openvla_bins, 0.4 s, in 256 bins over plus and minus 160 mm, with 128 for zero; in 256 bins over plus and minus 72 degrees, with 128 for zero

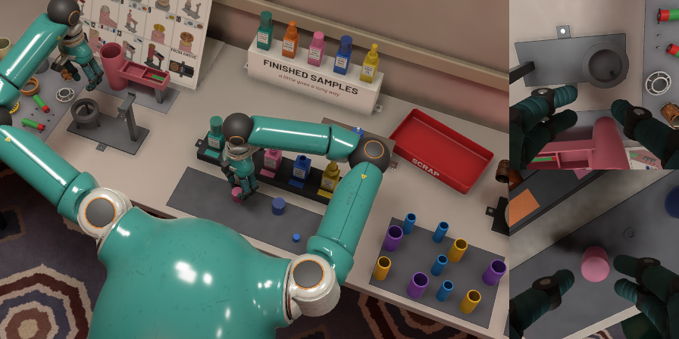R -42 39 1720, -2 55 83, 64 65 -42, 34, tips 0 -26 145, 12 25 147, -12 25 147. L -433 -228 1741, -1 55 84, -86 -43 27, 28, tips 0 23 146, 12 -22 147, -12 -22 146. Base. Camera 1520, 2 -55 -84

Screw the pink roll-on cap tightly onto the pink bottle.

127 129 128 127 127 128 68 128 128 128 128 128 128 128 128 128 128 128 128 128 128 128 57 128 128 128 128 128 128 128 128 128 128 128 128
